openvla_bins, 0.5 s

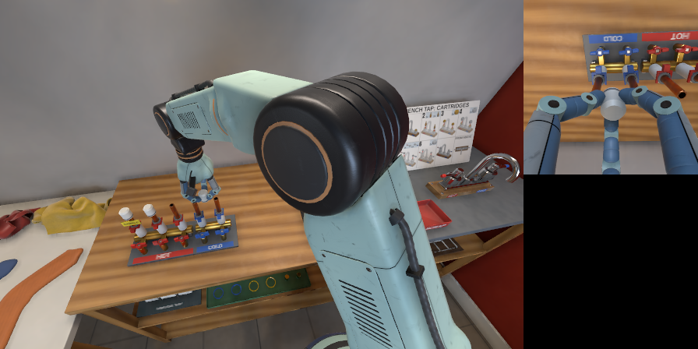R -170 59 601, 1 71 70, -93 -24 27, 19, tips 0 -16 145, 16 9 146, -15 10 145. Base. Head -11 45. Camera 1561, 0 -71 -71

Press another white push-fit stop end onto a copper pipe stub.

51 135 130 128 124 124 55 128 128 128 128 128 128 128 128 129 128 128 128 128 128
